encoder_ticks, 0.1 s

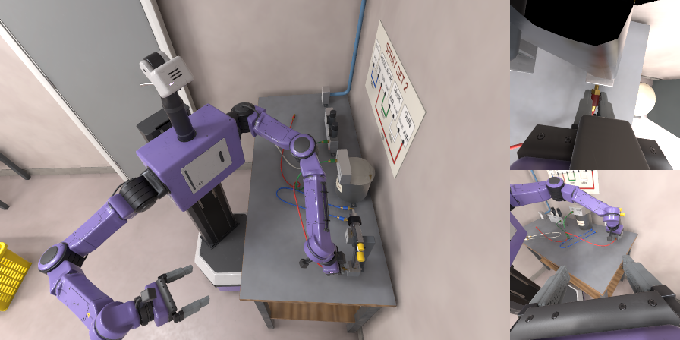R joints 149 97 43 111 121 86 -94, 435 -287 330, 17 89 -42, 99 -16 5, 94. L joints 91 10 65 60 54 84 -106, 656 111 58, 30 27 -91, 67 -74 0, 15. Torso joints 734. Base. Camera 769 -254 1080, -52 37 -77, 69 71 -12
3741,3153,2536,3312,3430,3022,984,94,3079,2158,2790,2728,2663,3004,840,15,734,0,0,2048

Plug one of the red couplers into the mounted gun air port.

3741,3151,2535,3311,3432,3021,983,94,3078,2159,2790,2725,2660,2999,840,0,734,0,0,2048
